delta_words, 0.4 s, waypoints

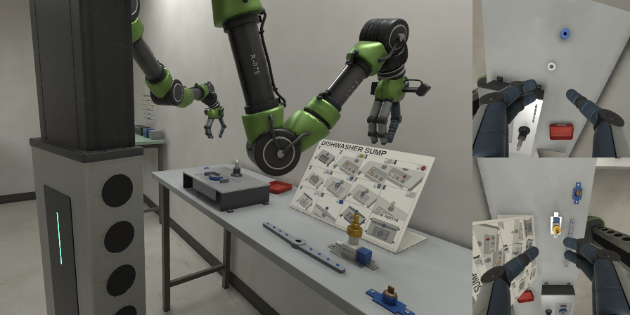R 370 80 734, 0 100 -1, -77 0 -64, 38, tips 0 -28 145, 12 27 147, -12 27 147. L -102 192 1549, 0 100 0, 75 0 66, 46, tips 0 32 145, 12 -31 147, -12 -31 146. Base. Camera 413, 1 19 98, 100 -4 0

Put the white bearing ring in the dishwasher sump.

R left 1 down 110 close 1t500499500i500500500m500500500 L down 109 open 1t500499500i500500500m500500500 B500500500
